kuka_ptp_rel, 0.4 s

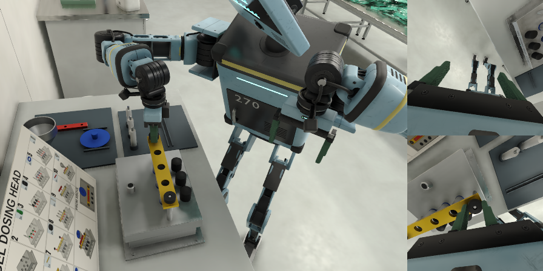R joints 118 54 -80 125 97 -99 127, 407 -225 988, -1 0 -100, -82 -57 0, 31. L joints 142 45 -81 122 121 -102 82, 360 176 1122, -1 0 -100, 0 -100 0, 110. Torso joints 404. Base. Camera 964 227 1612, -67 -34 -65, -51 85 8

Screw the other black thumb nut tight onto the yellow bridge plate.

R: PTP_REL {A1 0.59, A2 0.24, A3 -1.02, A4 0.36, A5 -0.06, A6 0.70, A7 25.05}
R: GRIP(40.7)
L: PTP_REL {A1 -0.14, A2 0.12, A3 -0.07, A4 0.30, A5 -0.06, A6 0.17, A7 0.11}
SET_torso({t1 1.3})
